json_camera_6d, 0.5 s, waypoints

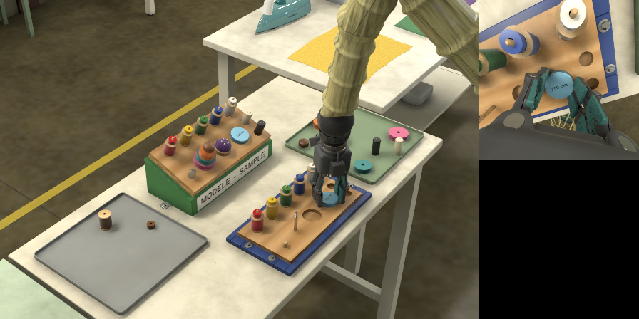R 227 89 1821, 0 80 60, 97 -14 19, 47. Base. Camera 1204, 0 -80 -60
{"arm": {"position": [0.227, 0.089, 1.821], "rotation": [-0.236, -0.578, 0.781, 0.972, -0.142, 0.189], "gripper": 0.047}, "base": [0.000, 0.000, 0.000]}

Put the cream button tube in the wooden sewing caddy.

{"arm": {"position": [0.227, 0.089, 1.820], "rotation": [-0.236, -0.578, 0.781, 0.972, -0.143, 0.189], "gripper": 0.058}, "base": [0.000, 0.000, 0.000]}
